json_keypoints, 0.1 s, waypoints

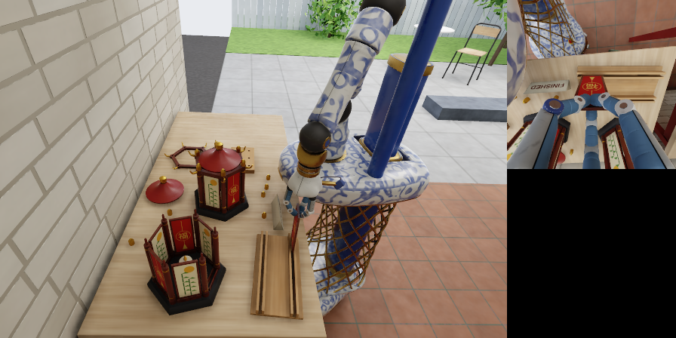R 229 264 173, 0 0 -100, 69 72 0, 2, tips 0 -9 145, 6 2 145, -11 6 147. Base. Camera 485 822 765, -16 -79 -60, -99 17 4
{"arm": {"points": [228.4, 264.7, 292.7, 221.1, 256.1, 172.7, 236.7, 272.3, 172.7], "thumb": [0.0, -8.9, 145.3], "index": [6.2, 1.5, 145.4], "middle": [-10.7, 6.3, 146.9]}, "base": [0.0, 0.0, 0.000]}

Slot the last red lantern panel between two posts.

{"arm": {"points": [228.4, 264.6, 308.7, 221.9, 256.8, 188.7, 235.7, 271.2, 188.7], "thumb": [0.0, -1.1, 141.0], "index": [-6.4, -3.2, 137.9], "middle": [4.9, -2.7, 138.0]}, "base": [0.2, 0.1, 0.000]}
